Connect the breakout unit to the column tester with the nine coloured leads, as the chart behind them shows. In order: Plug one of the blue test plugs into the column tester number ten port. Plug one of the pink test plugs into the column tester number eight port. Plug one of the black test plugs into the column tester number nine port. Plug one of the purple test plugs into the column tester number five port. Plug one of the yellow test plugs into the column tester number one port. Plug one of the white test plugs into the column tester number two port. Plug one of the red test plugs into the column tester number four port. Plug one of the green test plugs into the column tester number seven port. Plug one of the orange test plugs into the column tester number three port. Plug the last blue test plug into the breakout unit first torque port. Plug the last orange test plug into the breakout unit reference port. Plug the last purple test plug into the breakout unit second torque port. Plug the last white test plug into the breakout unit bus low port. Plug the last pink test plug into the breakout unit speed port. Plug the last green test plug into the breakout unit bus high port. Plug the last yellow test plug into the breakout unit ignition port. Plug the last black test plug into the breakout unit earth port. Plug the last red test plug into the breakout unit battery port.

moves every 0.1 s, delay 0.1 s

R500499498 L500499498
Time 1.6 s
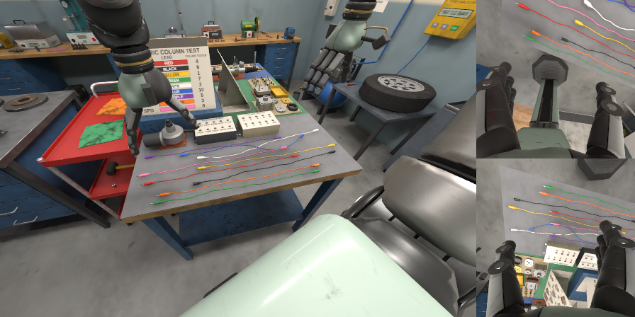C547 R569549377500600500414500448126t500425645i523574647m500574647r477574647e583481302 L454560330500600500586500551126t500576645i523426647m500426647r477426647e430481254 E469547

R500497498 L500497498
R500492498e499493502 L499492498e501494502
R499484498e500485502 L499485498e500486502
R499477498e499479502 L499478498e501480502
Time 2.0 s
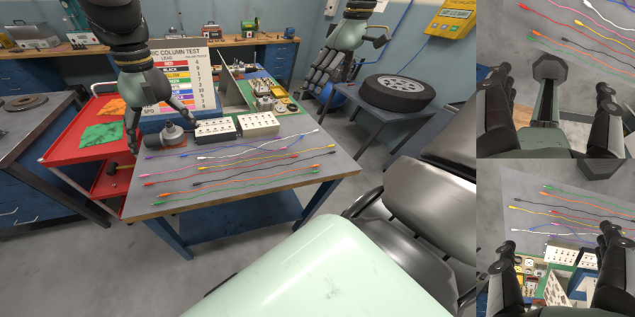C547 R569549376500600499414500448126t500425645i523574647m500574647r477574647e583482301 L454560330499600500586500551126t500576645i523426647m500426647r477426647e431482253 E469547

R499473498e495477502 L500474498e504478501
R500472498e494477502 L500472498e504478500
R500476498e497479502 L500476498e503480501
R499480498e499481503 L500480498e502481502
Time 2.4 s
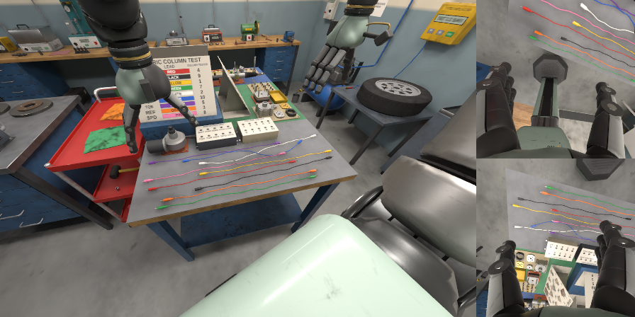C547 R569547377500600500414500448126t500425645i523574647m500574647r477574647e582481302 L454558330500600500586500552126t500576645i523426647m500426647r477426647e431482253 E469547

R499479499e499480503 L499480499e501480502
R500478498e498479502 L499479499e501480502
R500477498e498479502 L500478498e501480502
R499478498e499480502 L500479497e501481502
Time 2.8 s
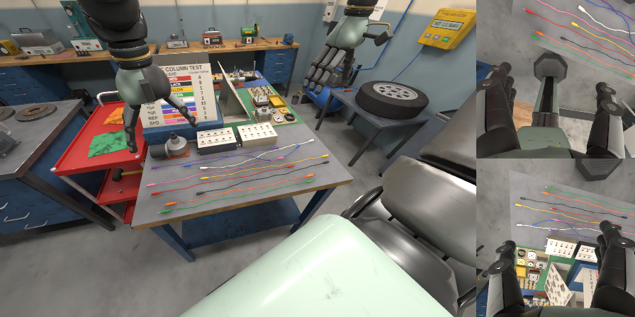C547 R569547376500600499414500448126t500425645i523574647m500574647r477574647e582481301 L454559330500600500586500552126t500576645i523426647m500426647r477426647e431482253 E469547

R499478498e499480503 L500479498e501480502
R499480498e500480503 L499480498e500480503
R500484498e503482503 L499484498e498482504
R500490498e503489503 L500491498e498489504
